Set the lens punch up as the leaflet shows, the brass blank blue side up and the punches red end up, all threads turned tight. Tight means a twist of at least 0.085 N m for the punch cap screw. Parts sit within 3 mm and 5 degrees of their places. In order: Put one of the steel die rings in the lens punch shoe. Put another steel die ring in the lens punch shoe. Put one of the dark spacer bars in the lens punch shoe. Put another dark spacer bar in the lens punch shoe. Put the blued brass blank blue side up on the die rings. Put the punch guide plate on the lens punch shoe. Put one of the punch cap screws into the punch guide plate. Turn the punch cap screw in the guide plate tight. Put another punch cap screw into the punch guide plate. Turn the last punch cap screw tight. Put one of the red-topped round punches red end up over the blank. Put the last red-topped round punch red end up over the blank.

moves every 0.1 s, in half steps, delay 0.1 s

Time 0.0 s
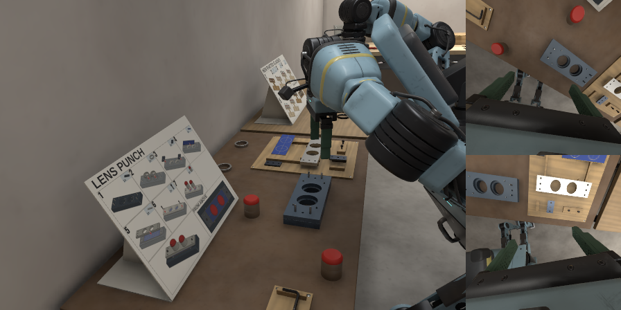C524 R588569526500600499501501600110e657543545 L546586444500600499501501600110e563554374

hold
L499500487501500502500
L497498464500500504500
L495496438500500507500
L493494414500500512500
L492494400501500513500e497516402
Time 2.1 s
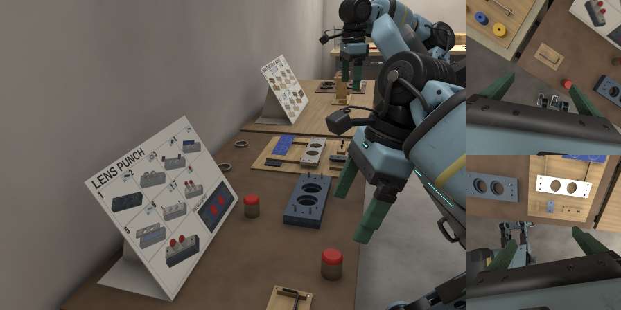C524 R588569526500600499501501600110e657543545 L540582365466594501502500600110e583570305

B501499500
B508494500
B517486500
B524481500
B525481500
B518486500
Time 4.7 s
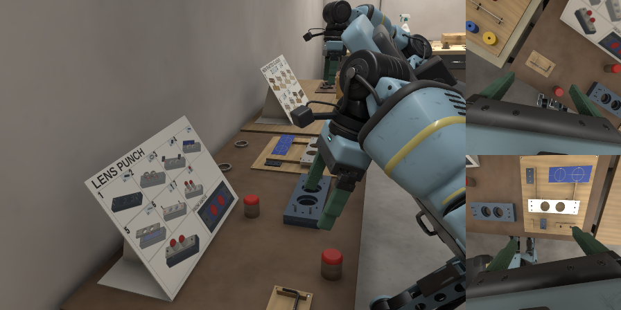C524 R577571550488598487511515598110e650555564 L529582374466594501502500600110e572570313

R488536577483514510500e497564539
R483546577482512509500e490572541
R475556575481512507500e480576540
R468566571481510504500e469576537
R458572562483508503500e458572535
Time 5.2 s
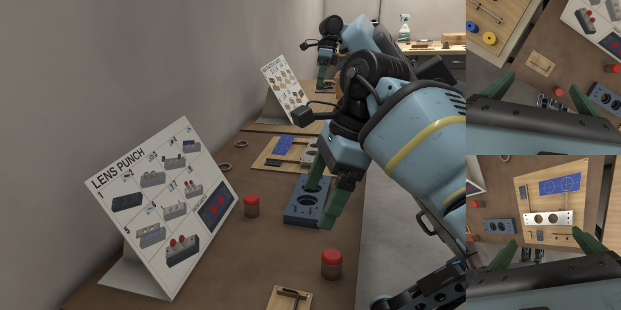C524 R572582571476593471521534592110e648574574 L529582374466594501502500600110e572570313

R449576551484506500500e448568531
R440578540486504497500e441568526
R432576531491502493500e431558520
R423572520496500493500e425548515
R422566509499498491500e419536509
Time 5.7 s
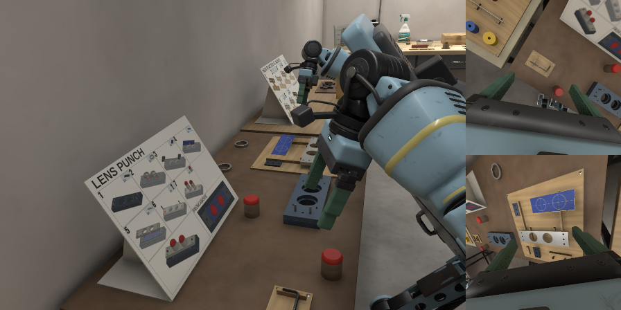C524 R558602585476588459526547584110e633593582 L529582374466594501502500600110e572570313

R419558501503496489500
R420546494506496490500
R421536489510496489500e418504491 Le502500499
R427522487514496489500e423490488
R426510488519496489500e420476483 Le503498498
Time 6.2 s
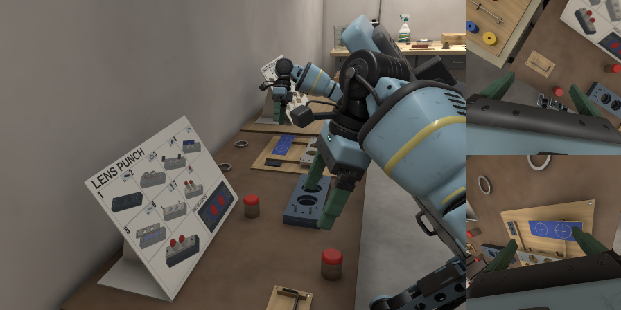C524 R536617585485590460528543586110e610600582 L529582374466594501502500600110e572570313

R435504488522498489500e431472478
R448494494521500492500e446472479
R456486496521500492500e452468478
R464482498521502492500e454468478
R469478500520504495500e465468481
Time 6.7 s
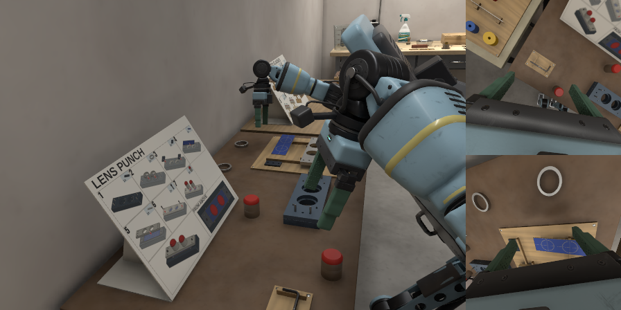C524 R520616582495597477529523593110e592592577 L529582374466594501502500600110e573570313

R476476503519504496500e475468482
R480476505517504497500e478470483
R484478505514504496500e478476483
R489478504512504497500e485478486
R493482504511504498500e489480490
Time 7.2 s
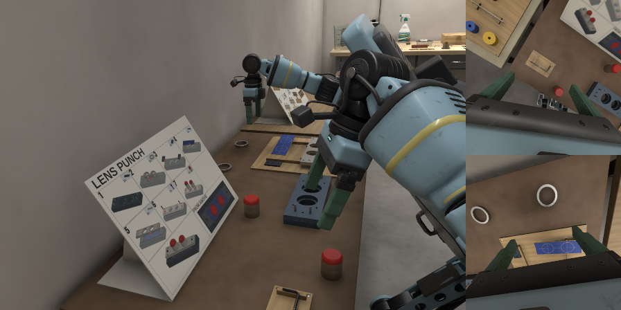C524 R513610583499600493534506594110e584584572 L529582374466594501502500600110e573570313

R495486503509502499500
R497492502
hold
hold
R487518510500500500460 L496500498
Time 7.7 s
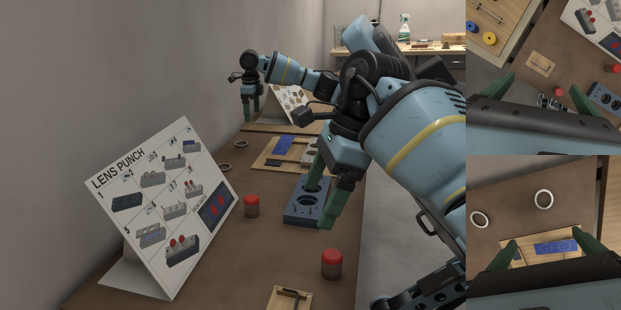C524 R512607584500600500535500594110e582581570 L529582374466594501502500600110e573570313

R474538523502500499460 L492500495
R459558534502500499460 L492502498
R454570539500500500460
R461584532501500502460
R474588523501500502460
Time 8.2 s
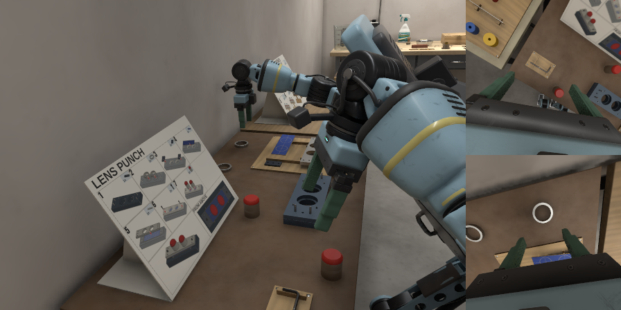C524 R504619590501600499535500594066e574584565 L528582374466594501502500600110e573570313

R487574513501500502460
R496552505501500502472
R500528500
R502508499500500500500
hold
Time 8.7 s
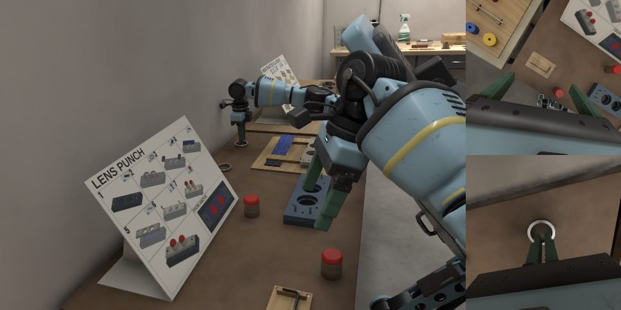C524 R500636593500600500536500593008e572592565 L528582374466594501502500600110e573570313

L499500498
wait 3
R498502501
R496504500
R495506499
R495508499
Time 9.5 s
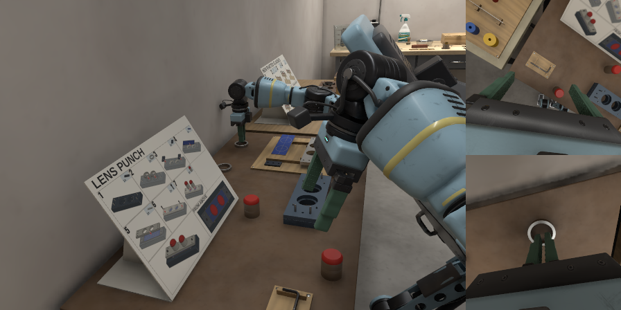C524 R500636593500600500536500593008e571592565 L528582373466594501502500600110e573570313

R496508500
R498508501
R500508500e500496500 Le500500500
R500508500
R500508500
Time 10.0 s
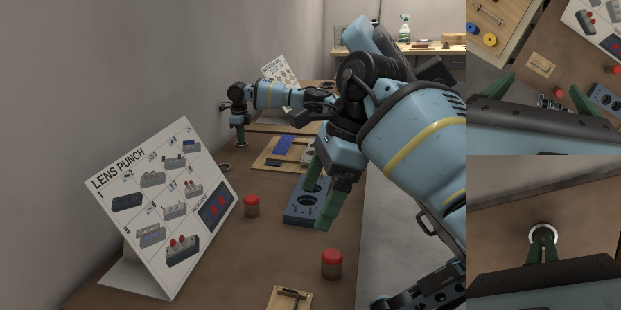C524 R499639593500600500536500593008e570592564 L528582373466594501502500600110e573570313

R500510500
R500508500
hold
hold
hold
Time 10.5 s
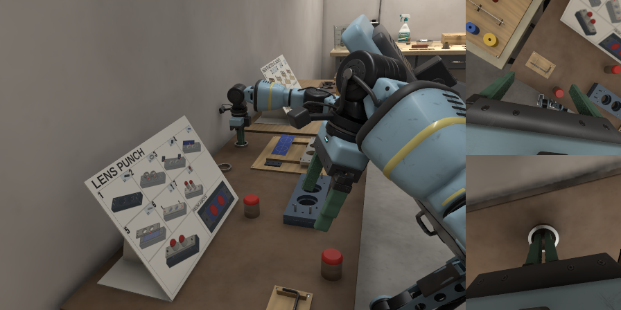C524 R499641593500600500536500593008e570593565 L528582373466594501502500600110e573570313

R500500500500500500517
hold
hold
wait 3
R500478500
R500452500
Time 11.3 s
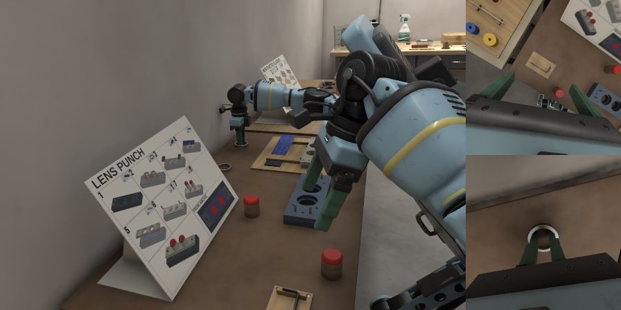C524 R499641593500600500536500593022e570593565 L528582373466594501502500600110e573570313

R501428495
R504418484
R511440461
R521472438499500498500
R528490425e548494534
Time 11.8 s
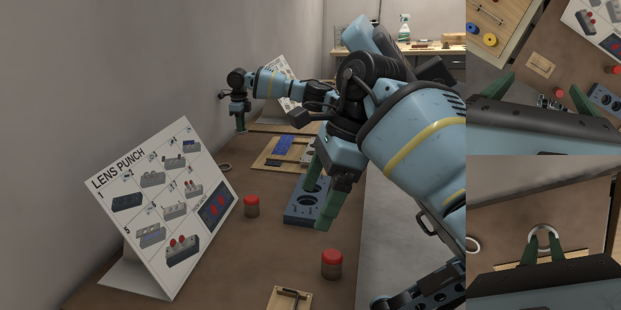C524 R500624588500600500535500594022e571586564 L528582373466594501502500600110e573570313

R529496413498500497500
R533500403
R532502402496500498500
R534502401
R534502401498502497500
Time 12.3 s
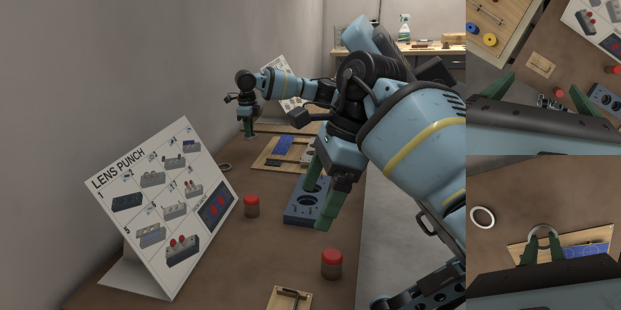C524 R509622565502600500535500594022e582587571 L528582373466594501502500600110e573570313

R534500401e505492501
R534500401496500498500 L500500500
R534500401495500496500
R534502401
R533502399498500497500
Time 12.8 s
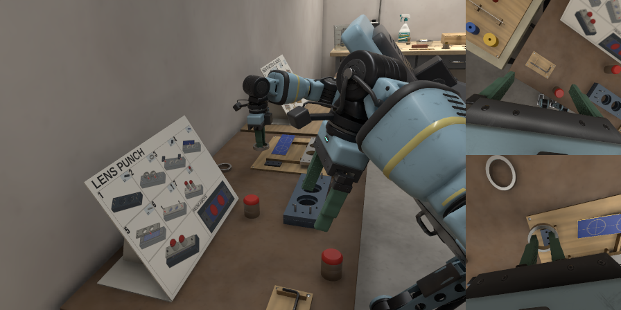C524 R518622539504600499536499593022e583586572 L528582374466594501502500600110e573570313

R534500401496500498500e479486485
R534500401496500498500e477480481
R534500401498500497500
R533500403498500497500
R533500403496500498500
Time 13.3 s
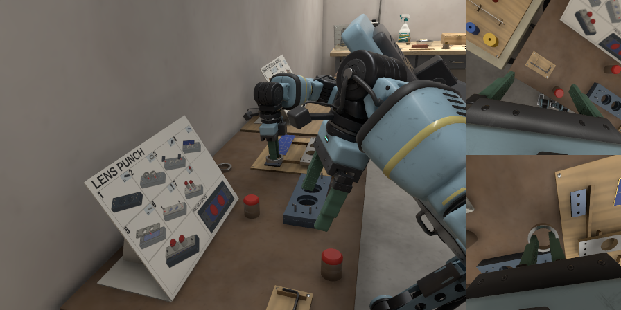C524 R528622512507600498536499593022e577582567 L528582374466594501502500600110e573570313

R535500402498500497500
R534500401498500497500e456478454
R532500402498500497500e459472450
R533500403498500497500e459474447
R532504406496500498500e460480445
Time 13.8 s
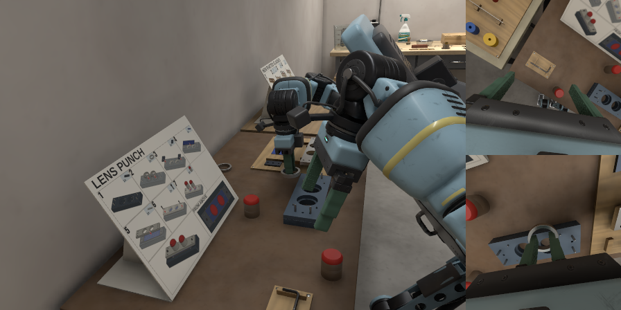C524 R537623485509600497536499593022e566577556 L528582374466594501502500600110e573570313

R529516413496500498500
R523528433
R512536465
R504534488
hold
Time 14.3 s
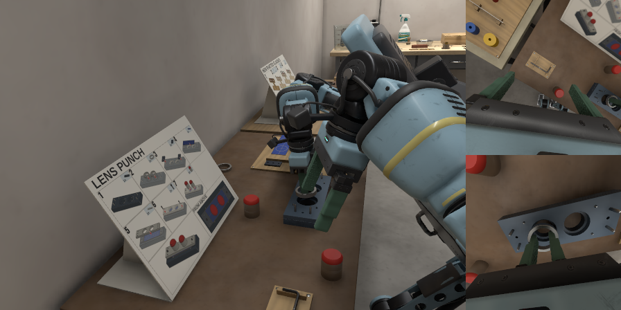C524 R544628465511599496536500593022e556575543 L528582373466594501502500600110e573570313

hold
R500500500
hold
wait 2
R503500501
R504504502
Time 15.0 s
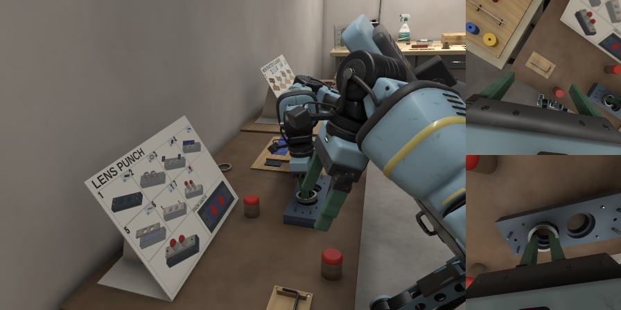C524 R544631465511599495536500593022e556576543 L528582374466594501502500600110e573570313

R504508502
R504508502501500497500
R504508502
R501508502500500500500
R498506501
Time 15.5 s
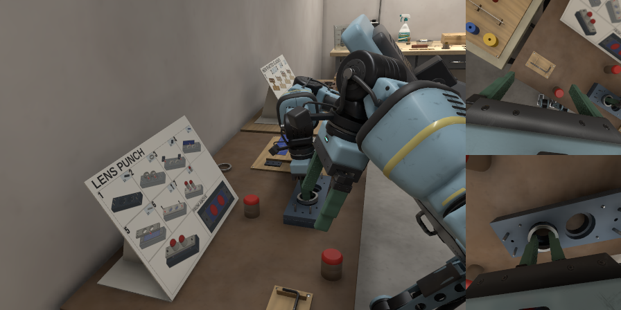C524 R545632466512599496536500593022e556578544 L528582374466594501502500600110e573570313

R497502502
R495502503501500502500
R497502502502500508500
R500504500505500513500
R500506500506500518500
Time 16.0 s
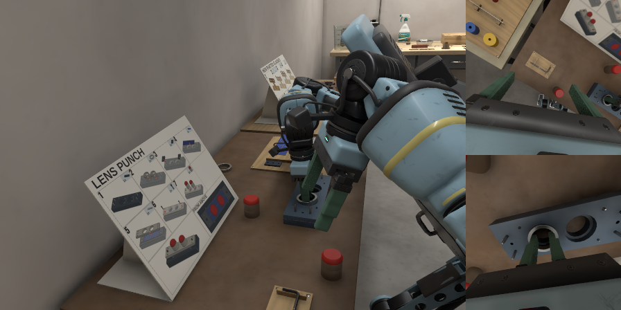C524 R544634466510599496536500593022e556578544 L528582374466594501502500600110e573570313

R500506500505500513500
R500506500
R500508500
R502508499
R502506499e502494499
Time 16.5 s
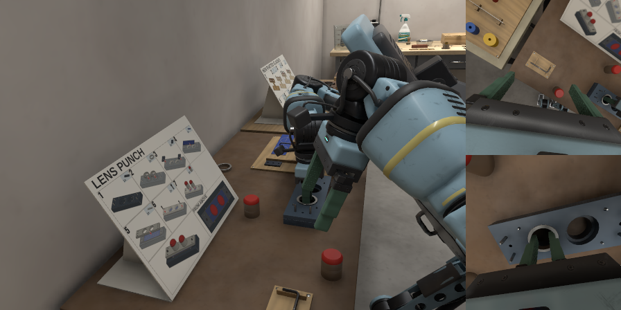C524 R544636466501600500536500593022e555576543 L528582374466594501502500600110e573570313

Re503492501
hold
hold
hold
R500504500498500501490
hold
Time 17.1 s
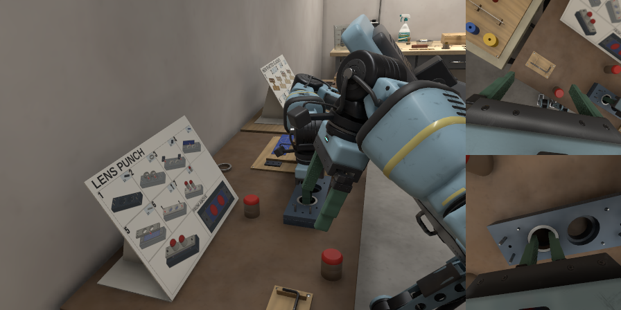C524 R544636466501600500536499593022e556575542 L528582374466594501502500600110e573570313

hold
hold
hold
hold
R500476500
R498452504
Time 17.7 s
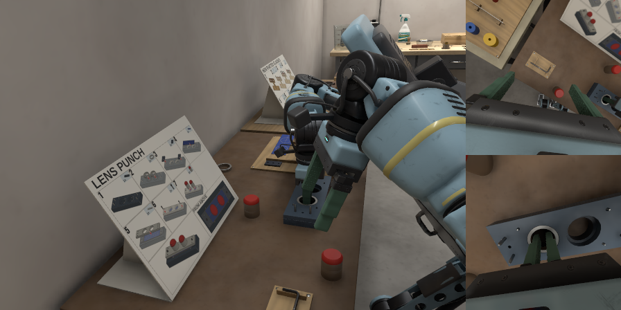C524 R544636466500600500536500593012e556576543 L528582374466594501502500600110e573570313

R483440522
R465442542
R448466561
R437490575502500499497
R433500582
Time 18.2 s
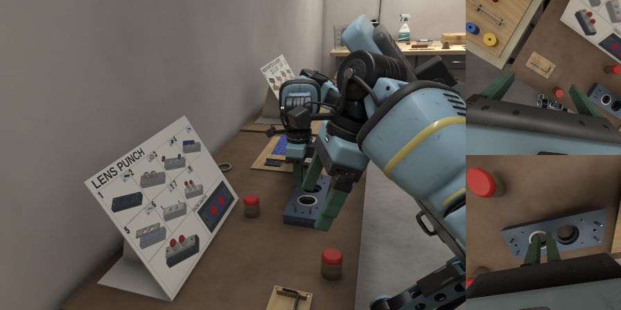C524 R537623475500600499536501593012e561573549 L528582373466594501502500600110e573570313

R433502582e523518535
R433502582e520510525
R433500582
R433500582
R433502579
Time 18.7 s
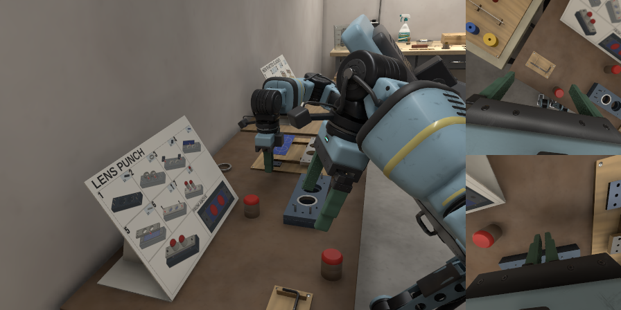C524 R519623497501600499536500593009e566578557 L528582374466594501502500600110e573570313

R432502580
R433500582
R433500579504500502500
R433500579e484498484
R432500580e483496480
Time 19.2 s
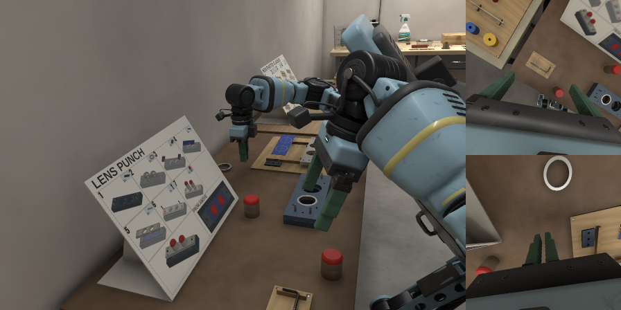C524 R500623519501600499536500593009e566582558 L528582374466594501502500600110e573570313

R435502578
R446526565
R458550546
R476556526
R492548507
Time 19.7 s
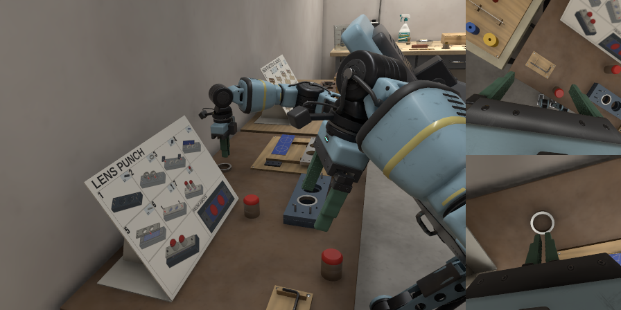C524 R484629538501600499536500593009e559585552 L528582374466594501502500600110e573570313

R499526498
hold
R499500498
hold
hold
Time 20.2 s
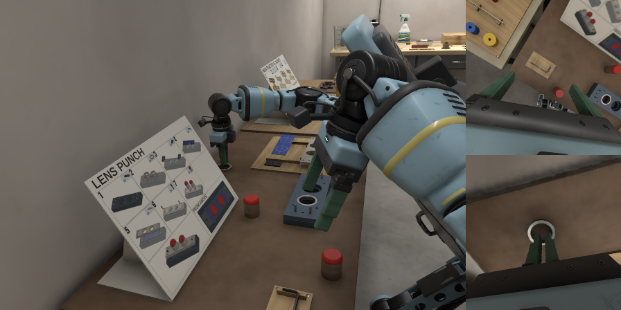C524 R483636539500600500536500593009e559588553 L528582374466594501502500600110e573570313

R499502498
R496506498
R495508499
R496508498
R496508498
R499508498
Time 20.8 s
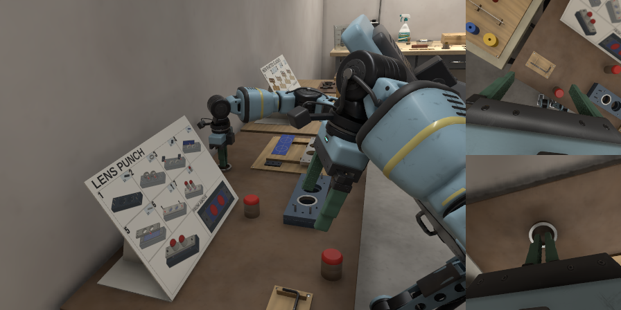C524 R482637539500600500536500593009e558589552 L528582374466594501502500600110e573570313

R500510500
R500510500
R500510500
R500508500
R500506500
